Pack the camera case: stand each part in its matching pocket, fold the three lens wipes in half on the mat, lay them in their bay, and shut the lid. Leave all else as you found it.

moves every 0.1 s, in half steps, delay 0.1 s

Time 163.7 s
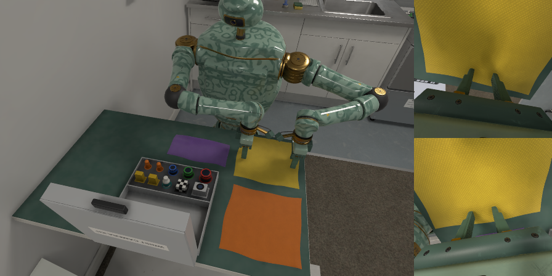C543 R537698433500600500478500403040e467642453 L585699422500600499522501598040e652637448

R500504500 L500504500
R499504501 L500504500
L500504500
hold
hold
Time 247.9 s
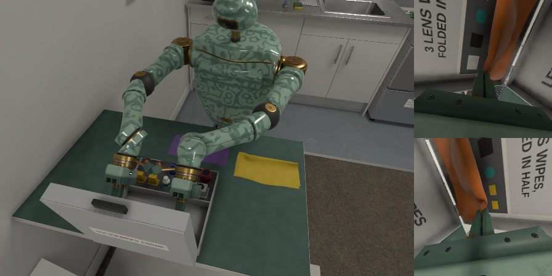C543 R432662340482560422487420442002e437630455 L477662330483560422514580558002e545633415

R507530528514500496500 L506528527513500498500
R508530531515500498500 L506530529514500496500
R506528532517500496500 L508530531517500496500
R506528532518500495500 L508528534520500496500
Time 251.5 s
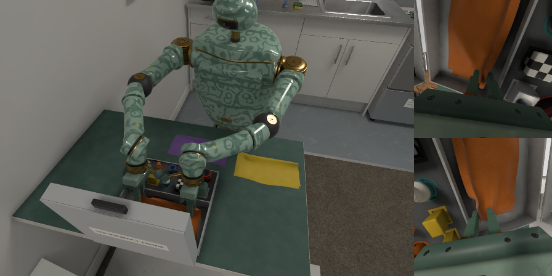C543 R440692372495597477478476405018e433632457 L484692362495597476522524595018e547643415

R502444507497500503500 L502442507499500501500
R500438506496500502500 L502438507496500502500
R500438506494500500500 L500438506493500502500
R502440504494500500500 L500440506494500500500
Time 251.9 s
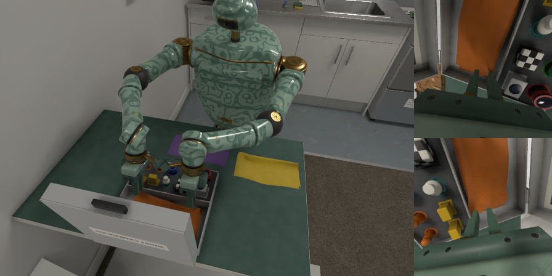C543 R440681373494596474479474406018e430625458 L485681363494597475521526594018e549639413

R502440504496500502500 L502440504494500500500
R502450504496500502500 L500450503496500502500
R501466501 L501464501
R501482501 L500482503e501484499
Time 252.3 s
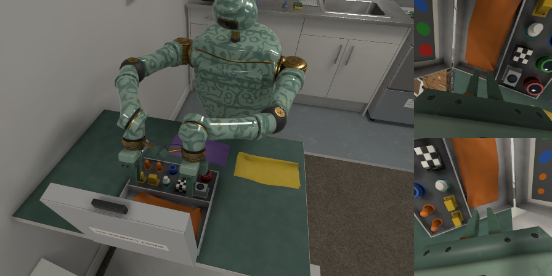C543 R440669374493595471479470407018e428619461 L485669364493595470521530593018e551634412

hold
hold
hold
R515498510500500500516 L516498512500500500516
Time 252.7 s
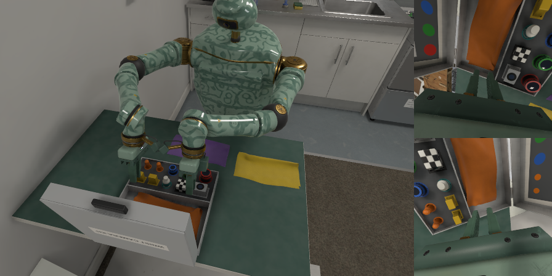C543 R440667374493595471479470407018e428617461 L485667364493595471521530593018e551632412

R534498522503500500500 L534496522503500500500
R552496535507500498500e495498503 L554496532507500498500
R565496544510500498500 L566496543510500498500
R570498548511500496500 L572496548511500496500
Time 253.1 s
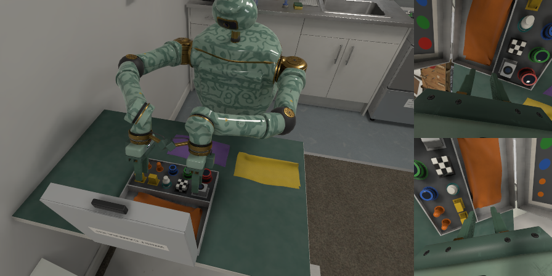C543 R447666378493596473479472406034e427617462 L491667368494596472521528594034e559634409

R574496549511500496500 L575496548511500496500
R574496549511500496500 L574496547511500496500
R574498547511498496500 L575498545513500498500
R574502547510498498500 L576500546513500498500
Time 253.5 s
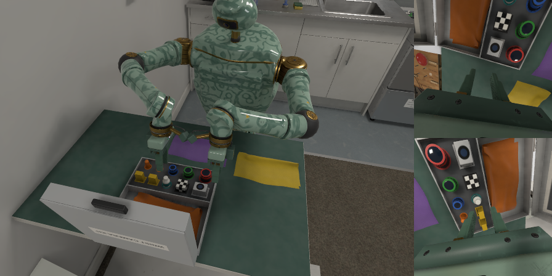C543 R462666388495598480478479405034e428615461 L507666378495598479522522595034e577633406

R575504545510500498500 L575502545511500496500
R573504544508500497500 L576504544510500495500
R573506544507500498500 L576506544508500497500
R575510542506500500500 L578508542507498498500
